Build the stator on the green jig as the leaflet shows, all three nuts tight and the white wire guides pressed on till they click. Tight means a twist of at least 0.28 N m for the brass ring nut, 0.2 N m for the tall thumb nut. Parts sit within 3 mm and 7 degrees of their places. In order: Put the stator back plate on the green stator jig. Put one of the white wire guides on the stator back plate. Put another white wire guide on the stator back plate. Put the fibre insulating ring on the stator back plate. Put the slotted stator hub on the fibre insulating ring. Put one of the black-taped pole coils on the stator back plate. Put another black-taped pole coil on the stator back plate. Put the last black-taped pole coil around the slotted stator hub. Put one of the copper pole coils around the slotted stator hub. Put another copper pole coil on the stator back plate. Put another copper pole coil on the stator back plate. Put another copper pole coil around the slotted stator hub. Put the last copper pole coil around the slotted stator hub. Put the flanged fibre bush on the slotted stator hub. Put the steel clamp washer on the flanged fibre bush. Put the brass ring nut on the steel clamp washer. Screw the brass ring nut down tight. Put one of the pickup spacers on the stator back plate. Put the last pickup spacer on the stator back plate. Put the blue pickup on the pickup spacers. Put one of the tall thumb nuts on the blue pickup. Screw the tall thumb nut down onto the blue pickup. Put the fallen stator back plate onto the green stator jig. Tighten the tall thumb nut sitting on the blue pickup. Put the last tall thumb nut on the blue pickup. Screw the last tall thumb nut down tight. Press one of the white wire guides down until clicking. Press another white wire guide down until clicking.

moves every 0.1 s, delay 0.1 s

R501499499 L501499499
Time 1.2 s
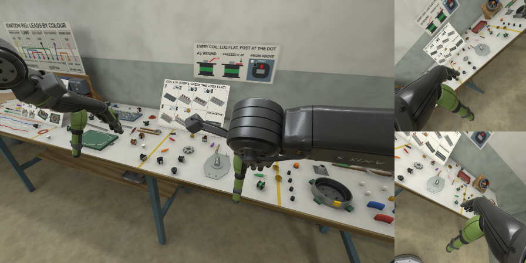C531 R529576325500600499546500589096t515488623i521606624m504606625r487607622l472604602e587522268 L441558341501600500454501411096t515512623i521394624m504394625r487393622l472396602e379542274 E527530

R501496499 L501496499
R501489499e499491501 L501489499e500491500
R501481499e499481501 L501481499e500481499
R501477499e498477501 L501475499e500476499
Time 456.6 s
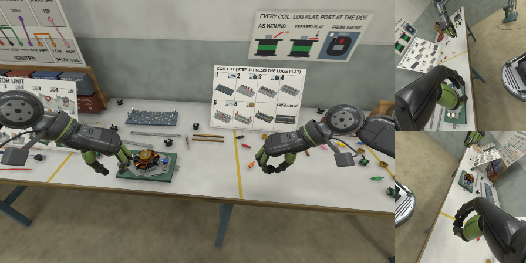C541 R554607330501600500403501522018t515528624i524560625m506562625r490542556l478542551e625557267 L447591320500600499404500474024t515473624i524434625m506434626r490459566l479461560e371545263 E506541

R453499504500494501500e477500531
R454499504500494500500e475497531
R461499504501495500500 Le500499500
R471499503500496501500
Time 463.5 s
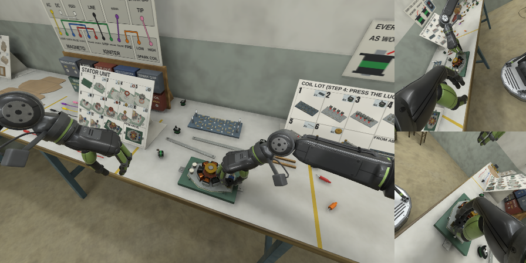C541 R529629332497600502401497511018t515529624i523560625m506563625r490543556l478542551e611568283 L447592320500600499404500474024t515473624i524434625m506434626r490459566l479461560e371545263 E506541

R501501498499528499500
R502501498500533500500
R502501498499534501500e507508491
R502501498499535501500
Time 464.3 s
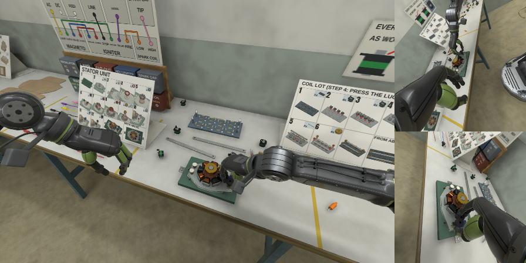C541 R529629333500600500448500586018t513529624i523560625m507564626r490543556l478542551e612572281 L447592320500600499404500474024t515473624i524434625m506434626r490459566l479461560e372545263 E506541

R505502498499546500500
R507503499499546500500t502511497m498488496
R509501498499532499500t500507498i500499499m497489496r500500501l500500501
R510499497499511498500t499498500i501507501m497495498r500499504
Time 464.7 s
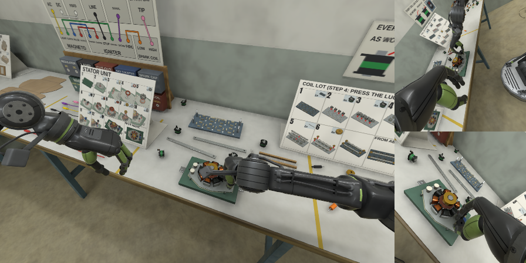C541 R528628333498600501512499599012t516534623i522555624m510567626r490543556l478542551e602581287 L448592320500600499404500474024t515473624i524434625m506434626r490459566l479461560e373545263 E506541

R511499497499486497500t498490502i501513502m497500499r500498508l501497505e514489495
R511499497499464497500t498488502i501513501m498502498r500499505l501498505e529481486
R509499498500453498500t499491501m497502498e533479481
R505500499500449498500t500496500i500503500r500500502l500500502e526479484
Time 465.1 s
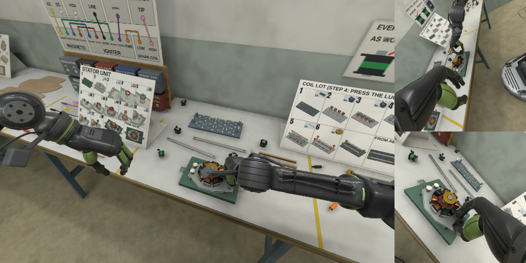C541 R529628332499600500494500600026t515527624i523567625m510571626r490541562l479539555e606578285 L448592320500600499404500474024t515473624i524434625m506434626r490459566l479461560e373545263 E506541

R502499500500452499500m497498499l500500502e518475491
R499498500501458500500m497498499r500500502
R498497500501461501500m498498500r500500502l500500502e503472504
R500498500501464501500m500499500e498471508
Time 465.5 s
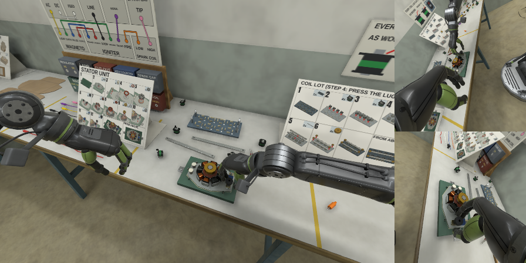C541 R529628332501600500430501572032t515524624i524570625m506570624r490541564l478539558e613568281 L447591320500600499404500474024t515473624i524434625m506434626r490459566l479461560e371545263 E506541

R501497501501467500500m501500501r500499501
R501498500500467500500
R501499499500463500500l501500500
R501500498500459500500
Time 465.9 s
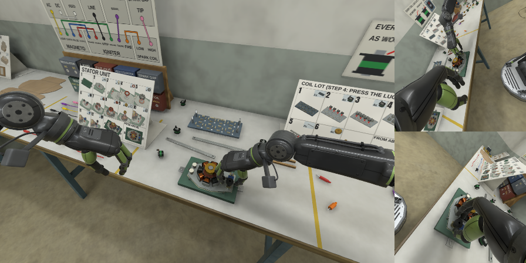C541 R529628332501600500404501527031t515523624i524570625m506570625r490540566l478539559e611562284 L447592320500600499404500474024t515473624i524434625m506434626r490459566l479461560e372545263 E506541

R500499498500456500500
R500499498501452500500
R500500498501449500500e462502525
R500500498500448499500
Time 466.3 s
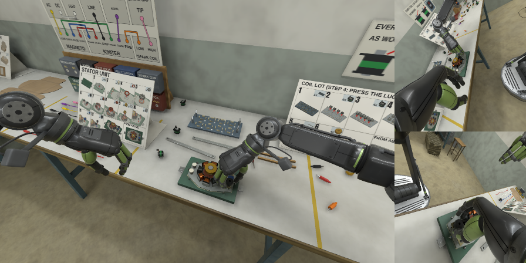C541 R529628332500600500408500461031t515523624i524570625m506570625r490540566l479539559e601567292 L447592320500600499404500474024t515473624i524434625m506434626r490459566l479461560e371545263 E506541

R501499499500448499500
R501499499501448499500t500501500e455494520
R501500498501456499500t499500500i500496500m500495500
R501502498501470499500
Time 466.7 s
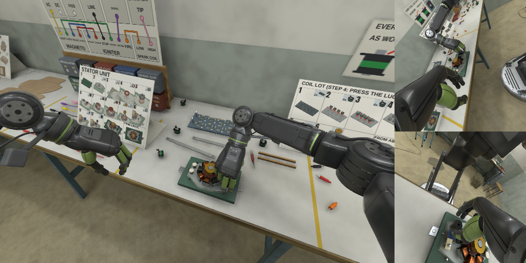C541 R529628332499600500464499407033t516522624i524570625m506570625r490540566l479539559e583566301 L447592320500600499404500474024t515473624i524434625m506434626r490459566l479461560e372545263 E506541

R501502499501484499500i500496500m500495500
R501501499500497499500t498501500i500496500m500495500
R501501499500515499500i500496500m500495500 L501499499
R501501499501536499500i500495500m500495500e526504491
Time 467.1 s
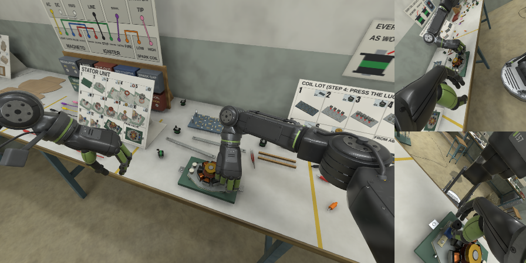C541 R529628332499600499490499400029t517520625i524565625m506563625r490540566l479539559e577566304 L447591320500600499404500474024t515473624i524434625m506434626r490459566l479461560e372545263 E506541

R502501500500550500500i500495500m500495500
R502501500500554500500i500495500m500495500e544504480
R502500500500555500500t501501500i500495500m500495500
R502499501500555501500i500495500m500499499e544498474
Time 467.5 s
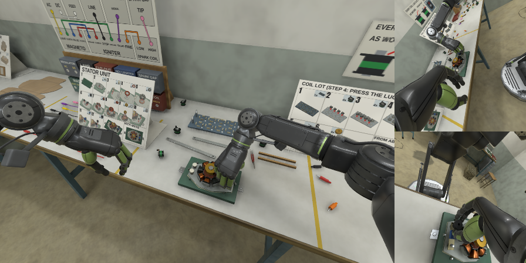C541 R529629332500600500432500427023t514521624i524559625m506558626r490540566l479539559e591568297 L447592320500600499404500474024t515473624i524434625m506434626r490459566l479461560e372545263 E506541

R502499501500553501500i500495500
R502499501500548501500t501503500i500496500m500496498e531491478
R503499502501543501500t501509499i499498499m500492498r500500499e523482484
R503499502501539501500t501513497i499497497m499489496r500500497l500500498
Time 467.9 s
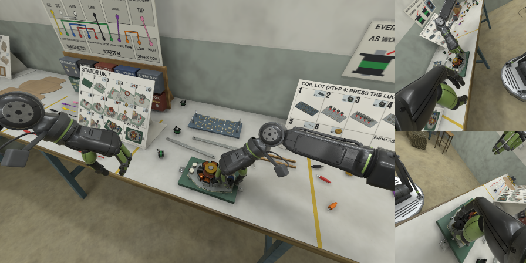C541 R528629332501600499400500495020t515522625i524553626m507561627r490540566l479539559e607566288 L447592320500600499404500474024t515473624i524434625m506434626r490459566l479461560e372545263 E506541

R503499501501535501500t501515497i498495497m499487495
R503499500500532501500t500512497m499487494r500500497l501500497
R504499499500533500500i499494498m499486494r500500497e508510491
R504499499500535500500t500510498m499487495r500500497l501500498e506529489
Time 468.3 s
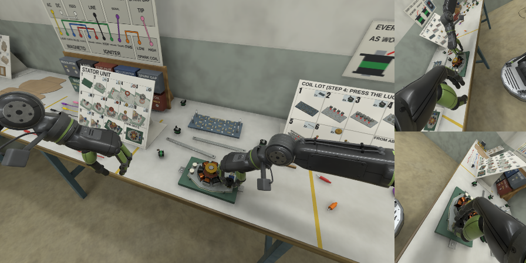C541 R529629332500600499412500547014t516528624i523554625m507561627r490540563l479539557e612559284 L447592320500600499404500474024t515473624i524434625m506434626r490459566l479461560e372545263 E506541

R505499499500537500500m499486494r500500497l500500498e501532492
R506499499500541500500t500509498r500500497l500500498
R505500498500547500500t500508498l500500498
R505500498500552500500t500507498r500501498l500501498
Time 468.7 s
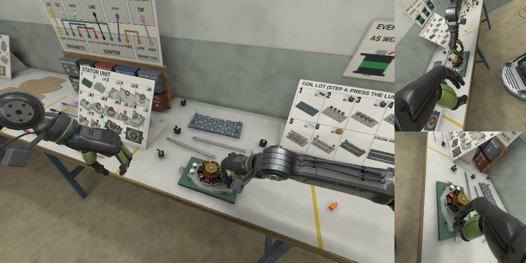C541 R529629333500600499449501586014t516530624i524554625m508564628r491540559l479540554e612571281 L447592320500600499404500474024t515473624i524434625m506434626r490459566l479461560e372545263 E506541

R507501498500555499500e466520521
R509501498500545499500t501503499i499499499m498490496e469514518
R510500497500521498500t500498501i501503502m499498500r500499501l500499501
R511499496500494498500t500494501i502507502m499501500
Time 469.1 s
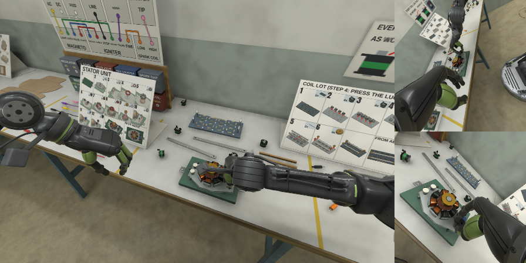C541 R528628333498600501518500598008t515534623i523549623m511565628r491541558l479541552e601579289 L448592320500600499404500474024t515473624i524434625m506434626r490459566l479461560e373545263 E506541

R511499497500470498500t500493501i501507501m498502499
R510500499501456498500t500489501i502516501m496508498r500500502l500500502e532481481
R506500500501451498500t500494501i501514500m495505497l500500503e529477483
R503499500501452499500t500498500i498514499m496501496r499501504l500500503e520474489
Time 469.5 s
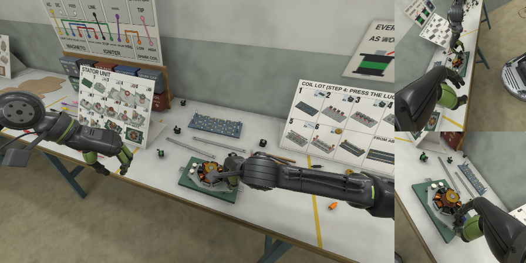C541 R529628332500600500480500598026t515526624i525561626m510572628r491539559l479539554e608575284 L448592320500600500404500474024t515473624i524434625m506434626r490459566l479461560e372545264 E506541

R500498500501457501500t500501500m497497497r499501504l500500503
R499497500501463501500i498501500m499496499
R499497499501465500500i500496500r500500502l500500502
R501497500501465500500r500500502
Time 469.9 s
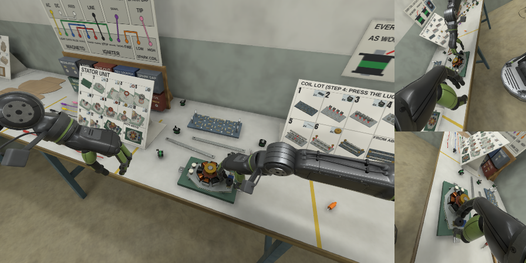C541 R529628332501600499425501566034t515524624i523574625m506572624r490540564l478539558e613566281 L447592320500600499404500473024t515473624i524434625m506434626r490459566l479461560e371545263 E506541

R501498500501466501500i500498500r500500502
R500499499501465501500l501500501e489504510
R500500498500462500500
R500499498500459500500
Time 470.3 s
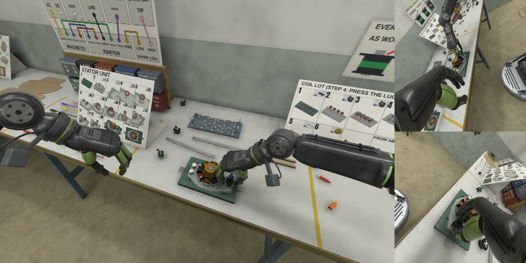C541 R529628332500600500402500518031t515524624i524570625m506570625r490540566l478539559e611564284 L447592320500600499404500474024t515473624i524434625m506434626r490459566l479461560e371546263 E506541

R500499497500454500500e471506522
R500500498501450499500
R501500498501448499500
R501500498500448499500e456499523
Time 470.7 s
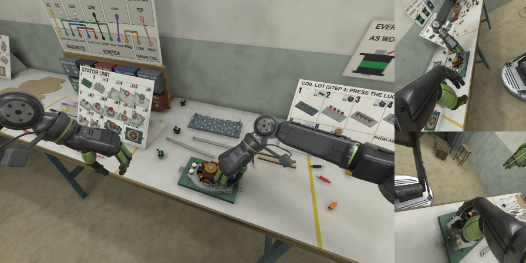C541 R529628332500600500413500451031t515524624i523570625m506570625r490540566l479539560e599567293 L447592320500600499404500474024t515473624i524434625m506434626r490459566l479461560e371545263 E506541

R500499498500449499500
R500499498501452499500
R500499499501469499500t498503500e474494510
R500499499t496504499
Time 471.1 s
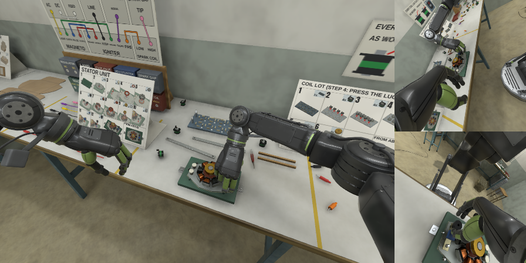C541 R529628331499600500471499404034t517521625i523570625m506570625r490540566l479539560e581567302 L447592320500600499404500474024t515473624i524434625m506434626r490459566l479461560e372546263 E506541

hold
Rt496504499
R501500499500499500500t498503499i500496500m500496500
R500502498500492500500t499502500
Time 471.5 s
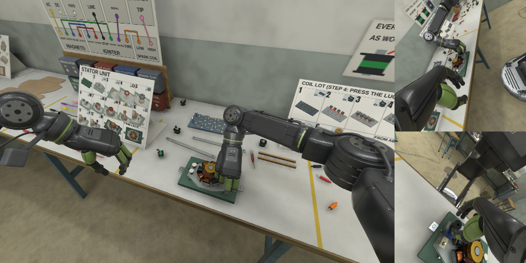C541 R529627332500600499479499402034t516521625i523570625m506570625r490540566l479539560e579566303 L447591320500600499404500474024t515473624i524434625m506434626r490459566l479461560e371545263 E506541

R500503498501487499500t499501500m500496501
Rt499501500i500496501m500496501
R500502499501504500500i500496500m500495500
R501502499501526500500i500495500m500494500
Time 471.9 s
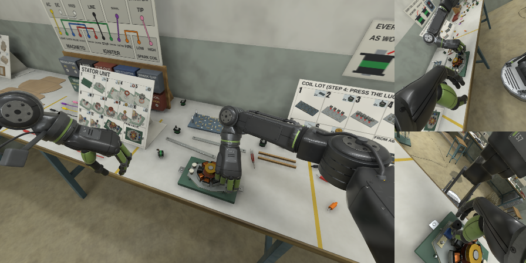C541 R530628332500600499491499400030t517521625i524566625m506565626r490540566l479539560e576566304 L447592320500600499404500474024t515473624i524434625m506434626r490459566l479461560e372545263 E506541

R501501500500545500500i500494500m500494500e534505487
R502501500500553500500m500495500
R502501500500555500500i500494500m500494500e545504478
R502500499500555501500i500494500m500499500
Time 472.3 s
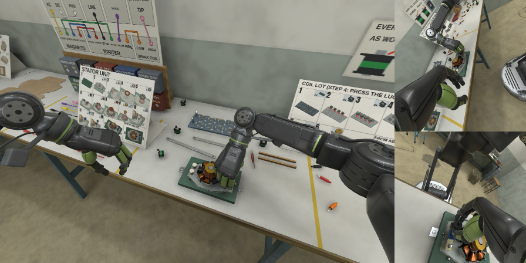C541 R529628332500600500440500420022t514521625i524559626m506558626r490540566l479539560e589568299 L447592320500600499404500474024t515473624i524434625m506434626r490459566l479461560e372545263 E506541

R502500500500554501500i500494500m500499499e542496474
R502499501500550501500t501506499i500498499m500495498
R502499501500545501500t501511498i499497498m500491497r500500498l500500499e527486481
R503499502501541501500t501515497i498496497m499488495r500500497l500500497
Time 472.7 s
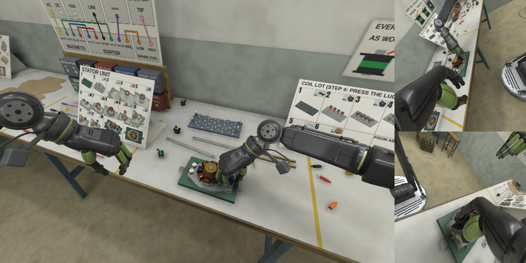C541 R529628332501600499401501487018t515523624i524553626m506560627r490540566l479539560e606566289 L447591320500600499404500474024t515473624i524434625m506434626r490459566l479461560e372545263 E506541

R503499501501537501500t501513497i498494497m499487494r500500497
R503499500501534501500m499486494r500500497l501500497
R503499499500532501500r500500497e508500492
R504499499500534501500t499510497m499487494r500500497l501501498e506520490
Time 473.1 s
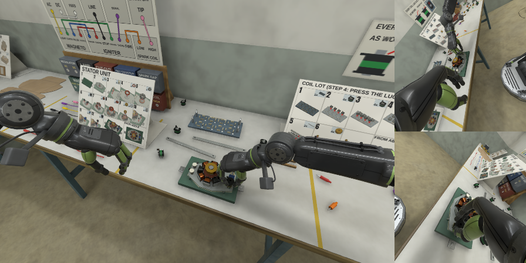C541 R529629332501600500409501542014t516528624i523553625m507561627r490540563l479539556e612560284 L447591320500600499404500474024t515473624i524434625m506434626r490459566l479461560e372545263 E506541

R505499499500537500500t500510498r500500497l500500498e503533490
R505499498500540500500e496530496
R506500499500545500500t501508498i499494498r500501497l500500498e488523504
R506500498500550500500m498484493l500501498e479521512
